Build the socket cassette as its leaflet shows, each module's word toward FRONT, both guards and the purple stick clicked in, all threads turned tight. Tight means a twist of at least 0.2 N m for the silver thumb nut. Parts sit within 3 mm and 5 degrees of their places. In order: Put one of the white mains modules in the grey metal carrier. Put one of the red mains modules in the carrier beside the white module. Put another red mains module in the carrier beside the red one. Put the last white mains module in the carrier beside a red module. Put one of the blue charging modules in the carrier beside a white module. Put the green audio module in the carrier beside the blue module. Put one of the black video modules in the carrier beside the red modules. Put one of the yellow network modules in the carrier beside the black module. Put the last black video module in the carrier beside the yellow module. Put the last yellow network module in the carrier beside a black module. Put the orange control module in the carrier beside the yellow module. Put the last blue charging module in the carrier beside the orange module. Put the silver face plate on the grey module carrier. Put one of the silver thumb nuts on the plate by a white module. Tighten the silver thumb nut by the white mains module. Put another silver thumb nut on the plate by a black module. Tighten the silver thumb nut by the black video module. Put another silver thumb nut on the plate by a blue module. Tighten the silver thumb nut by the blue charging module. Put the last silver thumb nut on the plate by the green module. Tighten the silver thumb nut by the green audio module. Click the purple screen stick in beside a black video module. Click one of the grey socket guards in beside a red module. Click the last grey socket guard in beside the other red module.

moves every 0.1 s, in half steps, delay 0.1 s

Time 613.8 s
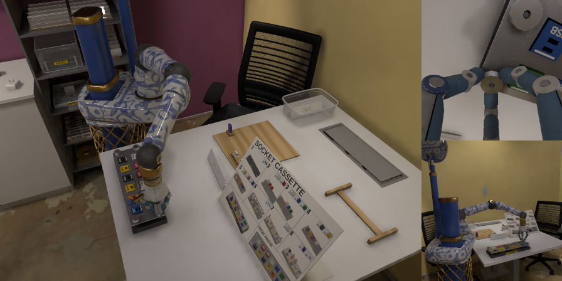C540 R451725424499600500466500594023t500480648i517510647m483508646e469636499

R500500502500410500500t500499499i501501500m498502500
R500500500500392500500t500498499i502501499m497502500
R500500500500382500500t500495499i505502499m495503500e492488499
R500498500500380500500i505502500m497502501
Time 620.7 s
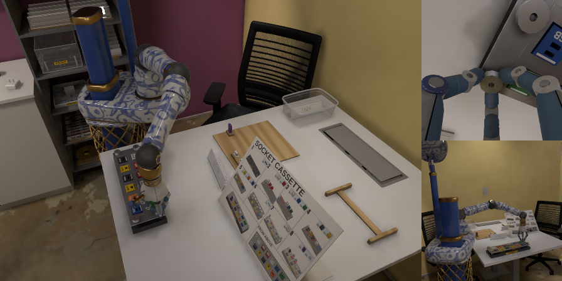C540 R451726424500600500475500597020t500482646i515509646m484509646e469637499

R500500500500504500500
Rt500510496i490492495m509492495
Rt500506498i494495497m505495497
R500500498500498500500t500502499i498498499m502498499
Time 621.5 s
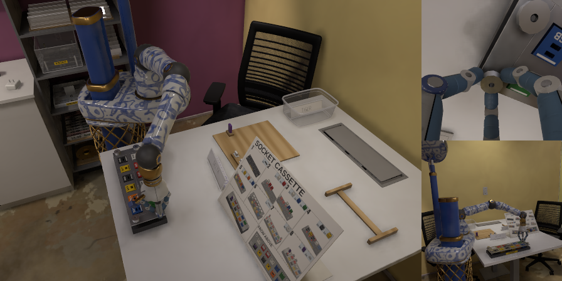C540 R451726424500600500453500589024t500480647i517511647m482510646e468635499

R500500500500394500500t500495500i504502500m496503500
R500500502500388500500
R500498500500384500500i503502500
R500498500500384500500
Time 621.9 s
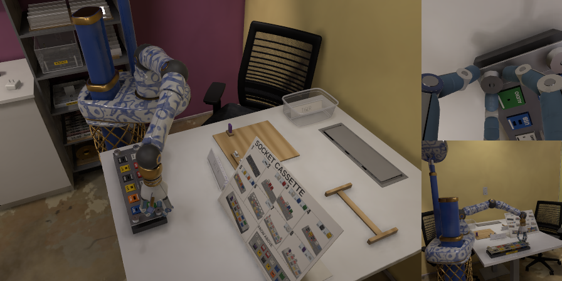C540 R451726424500600500404500528033t500475647i521513647m479512647e466633498

R500500500500386500500
R500500500500388500500
R500500500502388502500e488492499
R500498500500384500500
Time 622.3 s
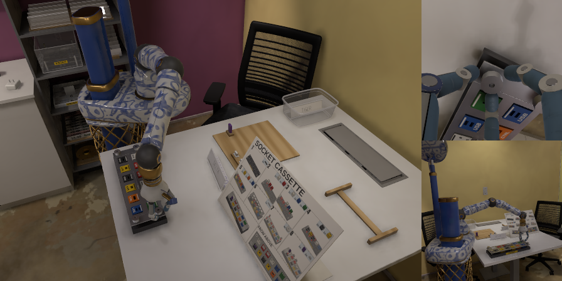C540 R451726424500600500415500447034t500475647i521513647m478512647e463630498

R500498500500386500500
R500498502502386500500
R502498500502386500500
R500500500500386500500
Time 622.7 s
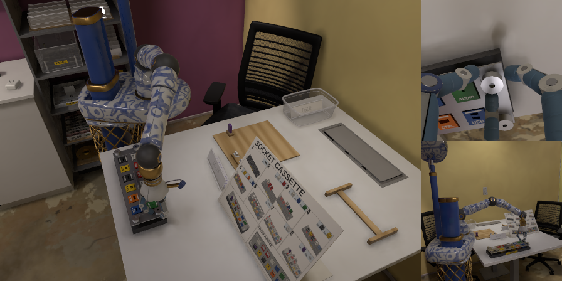C540 R451726424500600500484500401034t500475647i521513647m478512647e458627497

R498500500500386500500e486492498
R500498500500386502500
R494498499500386502500
R490498497500384502500t500501499
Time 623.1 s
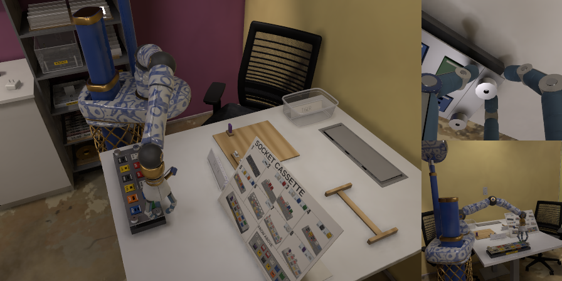C540 R452726424500600500562500422037t500475647i522513647m474514648e455625496

R492500497500384500500m505499499
R500500500502384500500m502499500
R500500502502386502500
R500500500500384500500
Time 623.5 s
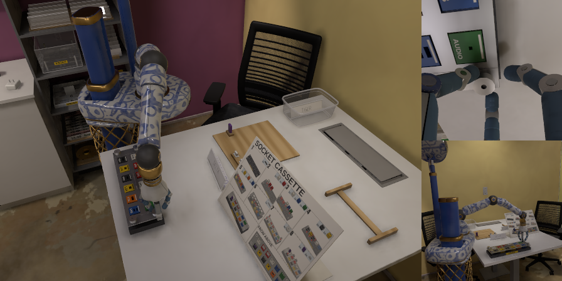C540 R451726424500600500600500496035t500474647i522513647m479513647e449623495

R502500500500388500500t500501500
R502498500500388500500m499500500
R504498500500386500500t500503500
R502500500500386500500
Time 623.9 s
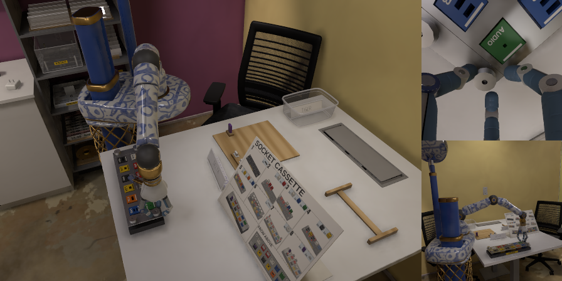C540 R451726424500600500570500571036t500472647i522513647m478512647e443622494

R502500502500392500500t500505499e483498496
R502500502500432500500
R500500502500476500500
Rt500503499
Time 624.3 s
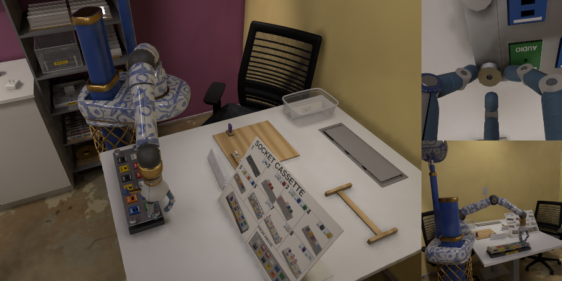C540 R451726424500600500525500597035t500474647i521513647m478512647e441622494

hold
R500500500
R496500499
R492498497t500503499
R489498495t500502499
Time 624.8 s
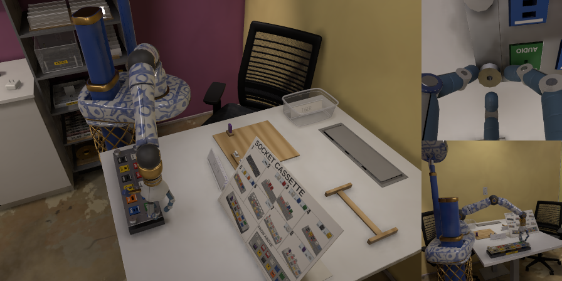C540 R450726424500600500526500597034t500475647i521513647m478512647e440622494

R491498495t500501499
R496500497t500499500
Rt500498501
hold
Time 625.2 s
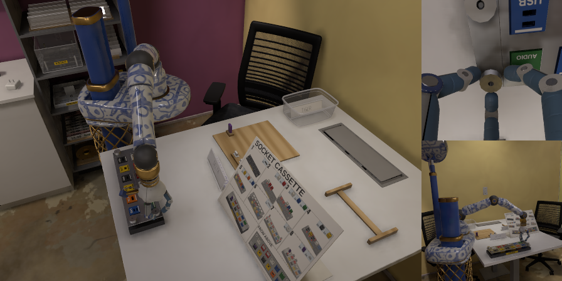C540 R449726423500600500526500597033t500476646i521513647m478512647e440622493

hold
Rt500505500i496497500m505497500
R500498500500502500500
R500498500500504500500t500506500i496497500m505497500
R500500500500504500500t500505500i495497500m505497500
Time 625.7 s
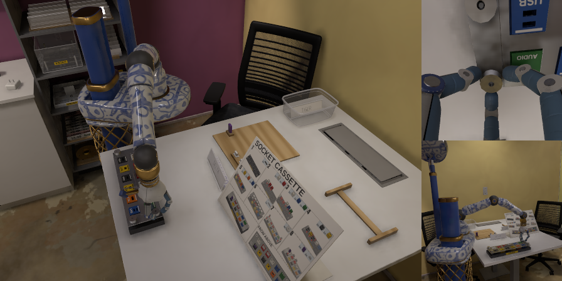C540 R449725423500600500527500596026t500479647i519511647m481510647e440622493

R500500500500504500500t500501500i495497500m505498500
R500500500500508500500t500509495i489494494m511494494
R500500502500522500500t500517490i480488486m521488486
R500500500500542500500t500521489i476487483m524486483
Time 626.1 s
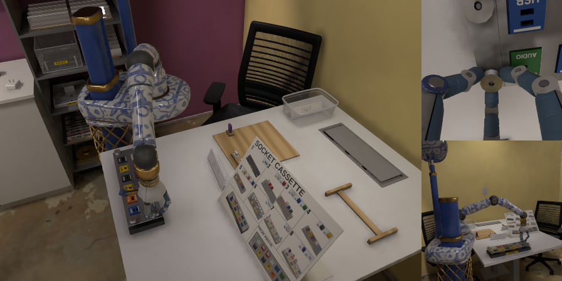C540 R449725423500600500532500595021t500481647i516509647m484509647e440622493

R500498502500574500500t500521489i475487483m524486483
R498498502500602500500t500524487i472485480m527485480
R500498502500614500500t500526485i470483477m530484477
R500498502500618500500
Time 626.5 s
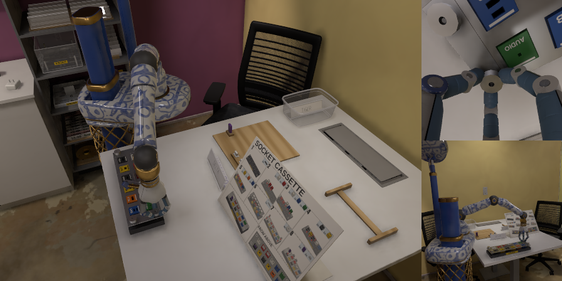C540 R449726423500600500580500561019t500482646i515509646m485507646e444623494

R500498504500620500500i470482477m531484477
R500498504500618500500
R500498504500618500500
R503498506500618498500
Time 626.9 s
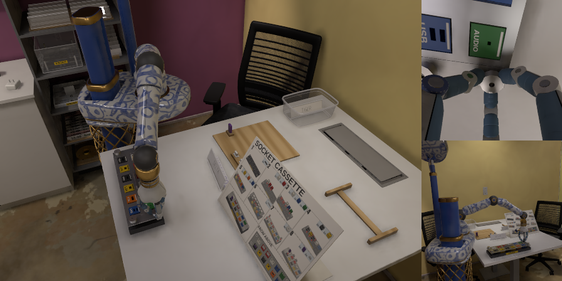C540 R449726422499600500597501477018t500483646i515509646m485507646e449624495

R503498506500618498500
R502498504500612500500
R504498503500590500500e527510505
R504498503500566500500
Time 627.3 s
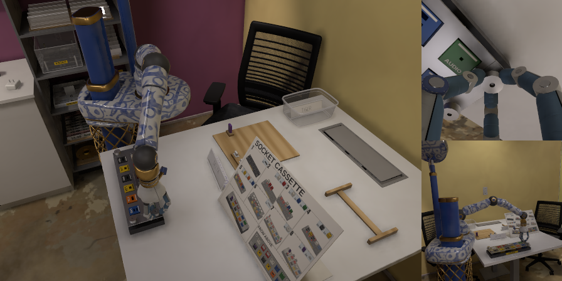C540 R448726423500600500549500413018t500483646i515510646m485508646e454626495

R504498503500554500500
R504498503500552500500
R504498503500550498500i470480476m532484476
R504498503500552498500
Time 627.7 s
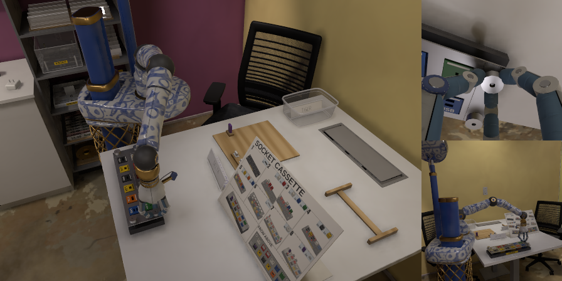C540 R448726423499600500510500401018t500483646i515510646m485508646e456627496

R504498503500550500500
R504498501500550500500
R506498501500550500500
R504498501500552500500
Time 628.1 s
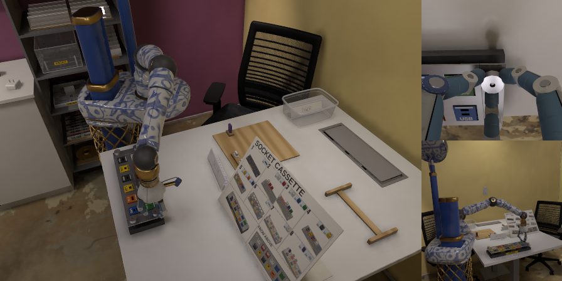C540 R448726423500600500473500404018t500483646i515509646m485509646e458628496

R504498501500552498500
R504498501500550498500
R504498501500550500500
R506498501500550500500
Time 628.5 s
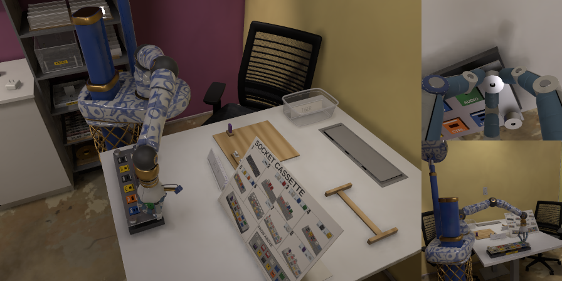C540 R448726423500600500439500421018t500483646i516509646m485509646e459629496

R504498501500550500500
R504498501500552500500
R504498500498552500500t500524486i468482476m529481476
R504498500498552500500
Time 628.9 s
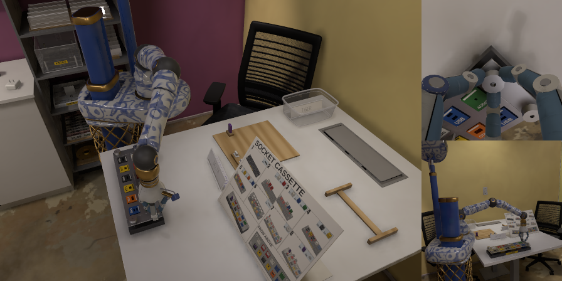C540 R448726423500600501414500449019t500483645i518507646m488511646e461630497

R504498498500550500500i466484476m526479477
R504498498500550500500e512512502
R504498498500552500500i465486475m525478478
R504498498498550500500
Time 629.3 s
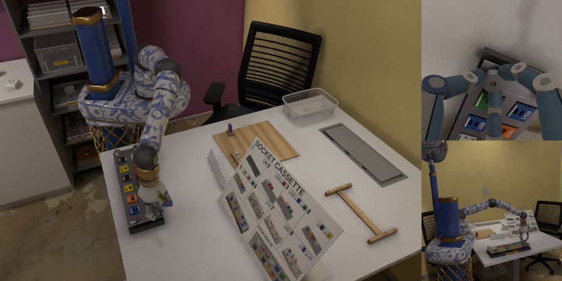C540 R449726423500600501401500483019t500483646i519505646m489512645e463632497

R502498500500538500500i463489475m523475478
R502498502500524500500t501523486i464491476m523473477
R500498500500518500500t501523486i463493476m522471477
R500498502500518500500
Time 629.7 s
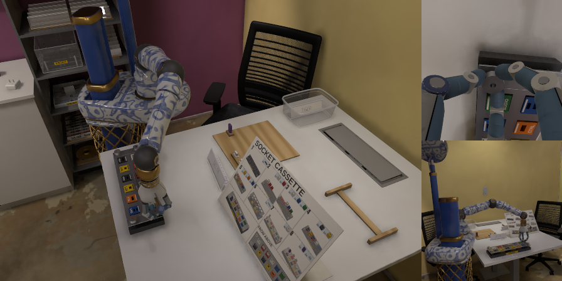C540 R449726423500600500400500508018t500484645i518502645m490514645e464633497

R500498502500518500500t501523487i463495477m521469477
R500498502500520500500t501523486i463497476m521468476
R500498502500532500500t501523486i462498476m520467476
R500498502500542500500t501523486m520466476
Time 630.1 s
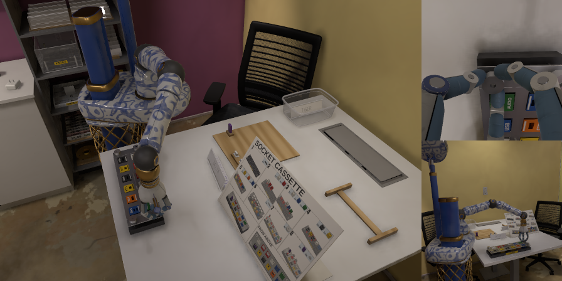C540 R449726422500600501403500522018t500484645i518502645m490515645e464634497

R500498502498538500500t501523486i461499476
R500498502500494500500t502523486i461500476m519464475
Rt502523486i461502476m518463475
Rt502523486
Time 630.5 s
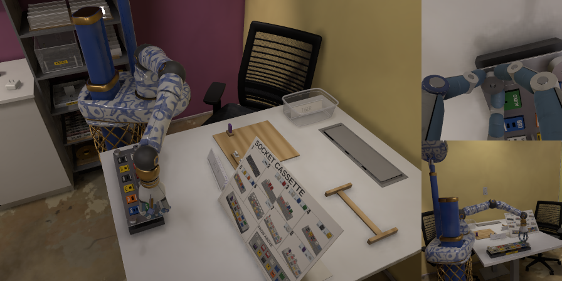C540 R449726422500600500405500532018t500484645i517502645m489514645e464634497

Rt502523486i461502476m519463474
Rt502523486
R500498502500500500500t502523486i461503476m519462474
Rt502523486
Rt502523486i461504476
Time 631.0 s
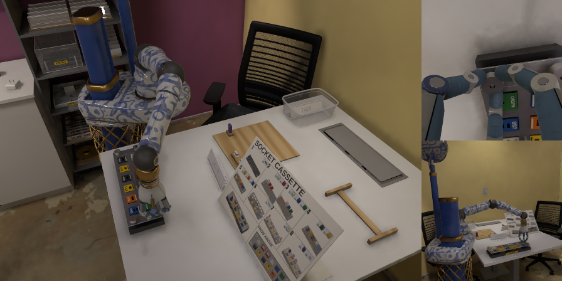C540 R449726422500600501405500530018t500484645i516504645m488514646e464634497

Rt502523486
Rt502521488i463500478m522466475
Rt501510495i482497491m514485490
Rt500499500i500500501m501500500
Ri501501500m499500500
Rt500499500m498500500
R500500500t500498500i500502499m497500500
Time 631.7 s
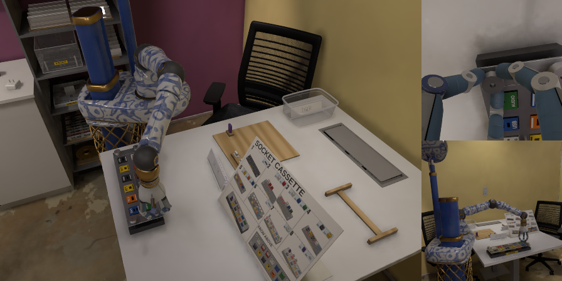C540 R449726422500600501405500531023t500482646i520503646m486516646e464634497

Rt500496500i501503500m496501500
Rt500492500i505508500m491501500
Rt500493501i507509501m491500501
Rt500495501i504508501m493499501
Rt500497501
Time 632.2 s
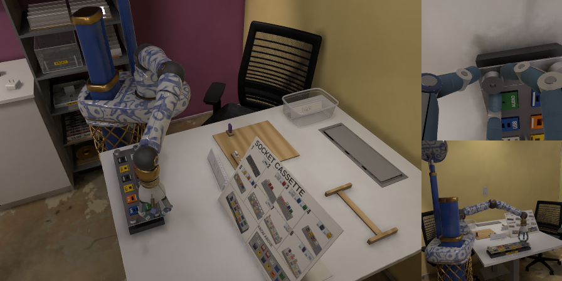C540 R449726422500600501405500531036t500474646i524511646m479516646e464634497

R500494500i499502500m497499500
R500486502500502500500m497499500
R505474511500500500500
R511462521500496500500m499500500
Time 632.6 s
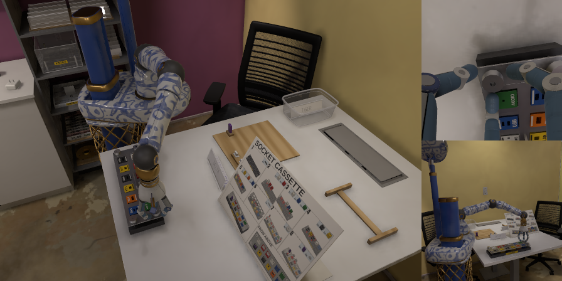C540 R449724423500600500405500532040t500472647i524514646m476514646e465632498

R523456539500492500500m501500500
R534460562500490500500m501500500
R549472587500486500500
R559484603502482500500
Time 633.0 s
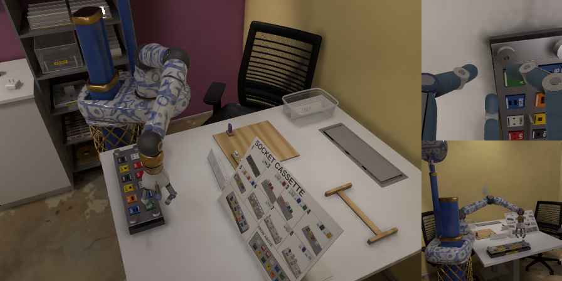C540 R455716433500600499403500526039t500472647i524514646m476514646e473618508

R562492613502482502500
R565494617502482502500e547444587
R565496615502480502500e539452586
R565498617502480500500e531454587
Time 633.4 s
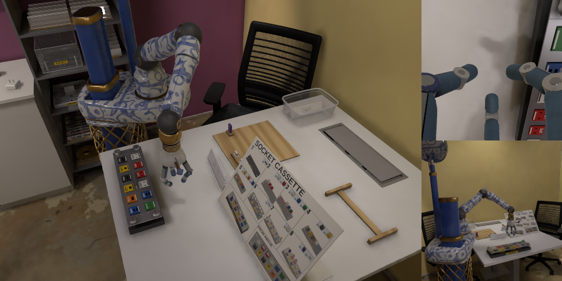C540 R468714456500600499401500512039t500472647i524514646m476514646e482605527

R565498615502482500500
R565496617502482500500
R565498617502480502500
R565498617502480502500
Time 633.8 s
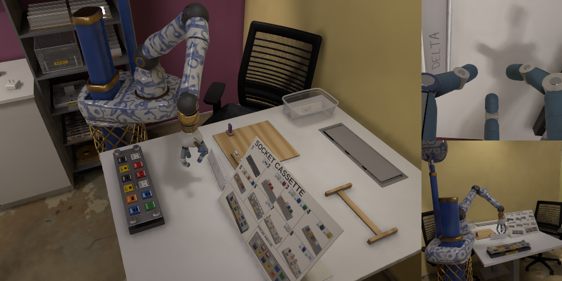C540 R481713481500600499400500499039t500472647i524514646m476514646e486596545

R565498615502482500500
R565496615502482500500
R562496613502482500500
R562498613502482500500
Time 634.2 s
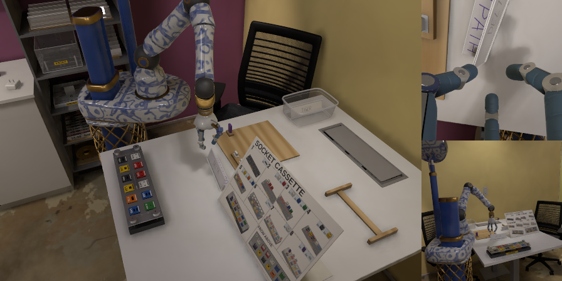C540 R495712505500600499401500485039t500472647i524514646m476514646e485590563

R563498615502482500500
R565496615502480500500
R560500607502482500500
R555508598502484500500
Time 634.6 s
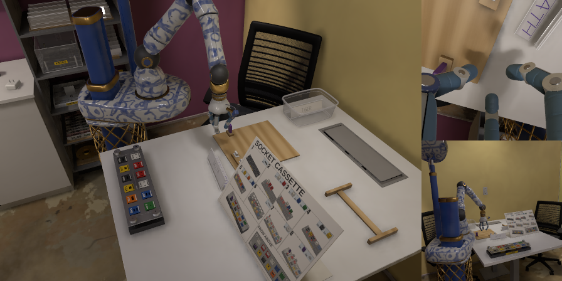C540 R509712530500600499404500471039t500472647i524514646m476514646e483588579

R542516577502488500500
R531520555500492500500
R518520530500494500500
R508520513
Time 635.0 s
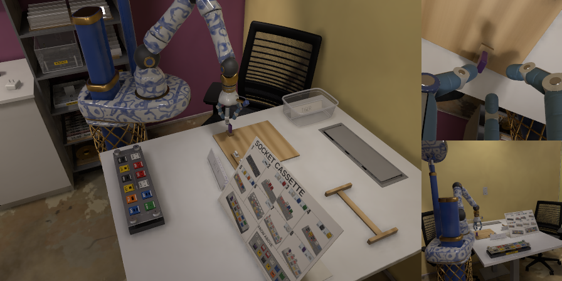C540 R517715544500600499407499463039t500472647i524514646m476514646e485591586

R500514502
hold
hold
R500504500t500502500
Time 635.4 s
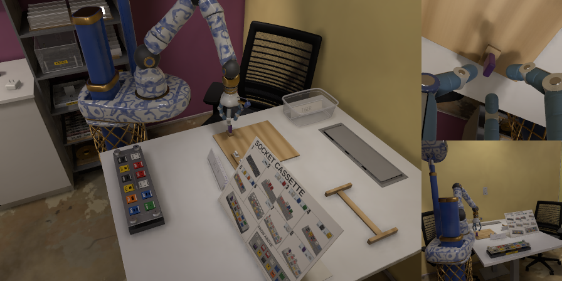C540 R517718545500600499407500463039t500472647i524514646m476514646e486591586

R500510500t500503499i498499499m502499499
R498518500502500500500t500510497i489494496m511493496
R496524500t500501500i499500500m501500500
R498530500t500507498i492495497m508495497
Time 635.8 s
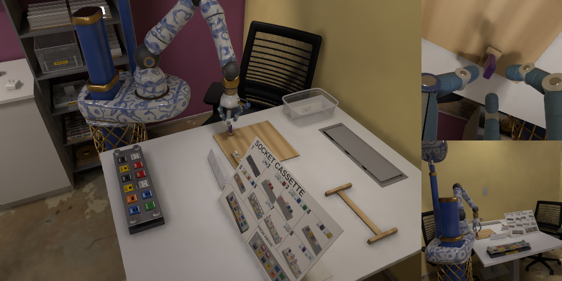C540 R517721545500600500407500463028t500478645i519511644m481511645e488593584

R500530500t500496501i503502502m496502502
R500526502500502498500t500497501
R498522500
R500516500
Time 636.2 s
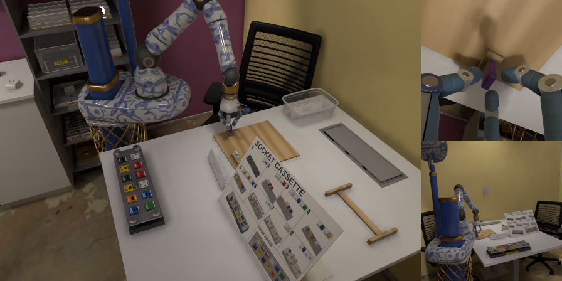C540 R517727546500600500407500463031t500476646i520512646m479512646e491596582

R500510500
R500504500
hold
hold
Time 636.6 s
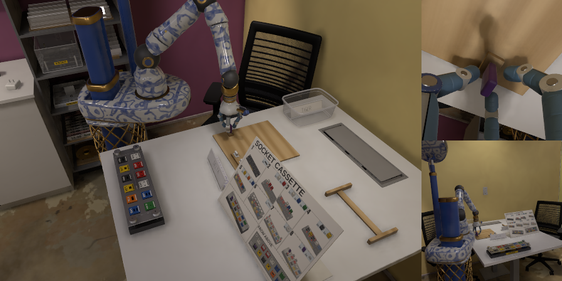C540 R517729546501600500407501464033t500475646i521512646m478512646e492597582

Rt500505500i497498500m504498500
hold
Rt500505500
Rt500505500i497498500m504498500
Rt500505500i497498500m504498500
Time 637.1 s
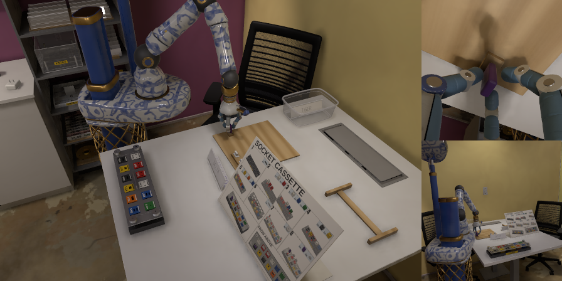C540 R517729546501600500407501464024t500481647i518511646m482510646e492597582

Rt500505500
Rt500505500i497498500m504498500
Rt500505500i497498500m504498500
Rt500501500i500499500m501499500
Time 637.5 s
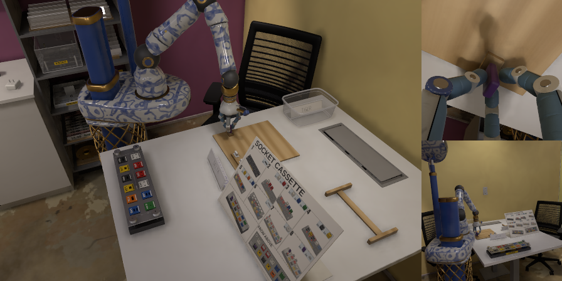C540 R517729546501600500407501464017t500486647i516509647m485509647e492597582

Rt500506497i493496497m507495496
Rt500511493i486492492m514491491
Rt500515491i482489489m518489488
R500496500i486490491
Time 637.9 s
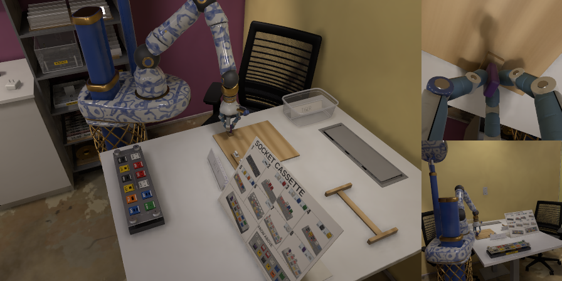C540 R517729546501600500407501464010t500486646i509508644m489508645e492597582

R500488500t500516492i491491494m515488490
R498472498i493491495
R498454496m513487491
R491442489e466468516
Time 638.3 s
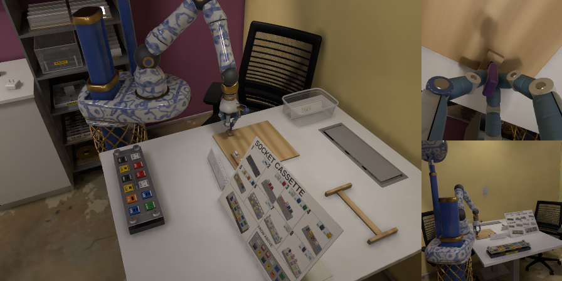C540 R517723545501600500407501464009t500486646i509507643m490509645e488594583

R479434478
R459438463t500517491m511486491
R439450445502500500500
R423468429i493491495m511485491
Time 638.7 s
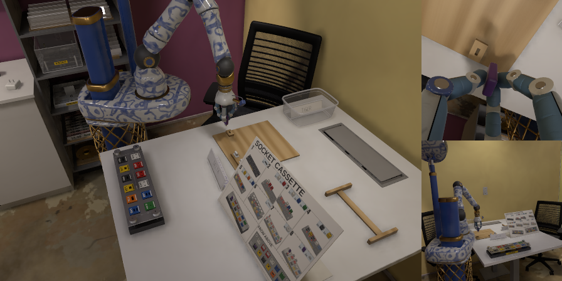C540 R509711538502600501407502463009t500486646i509507643m490508645e479585581

R408484421500502500500
R397494420
R392496423500500500500i494491495m510484491
R388498425500500498500
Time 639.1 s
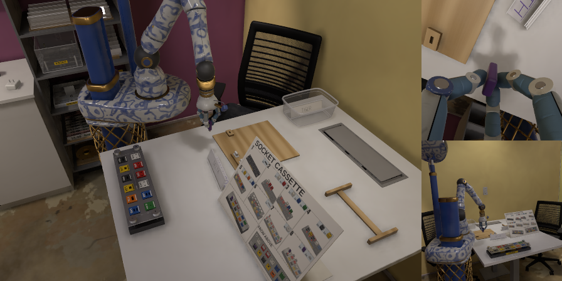C540 R488708521503600501407503464009t500486647i509506644m490508645e472580567

R386500429i495491496
R385500434
R384500440500502500500
R380500444
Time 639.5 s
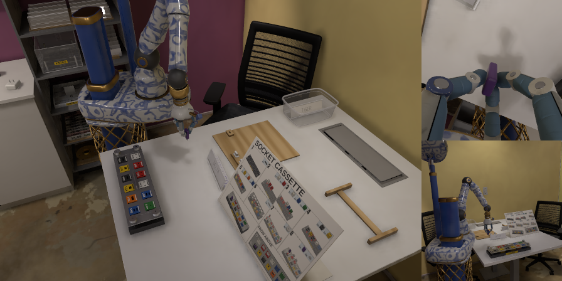C540 R464708508505600502407505465009t500486647i509506644m489507645e464578553

R377502449i496491496m510484491
R378502457
R374502461500500500500
R371500466t499518490i497492497m509484492
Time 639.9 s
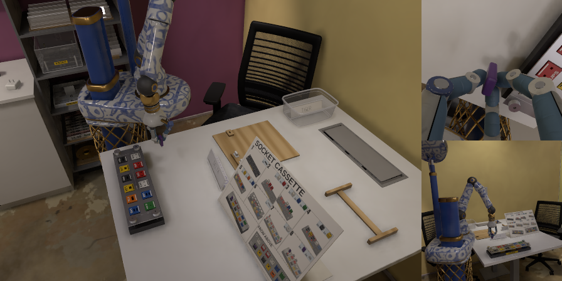C540 R437708498506600502406506465009t500486647i509506644m489507645e455579539

R372502472500502500500
R378506479
R391516485
R416526492t499517491i500492498m508486493e467530444
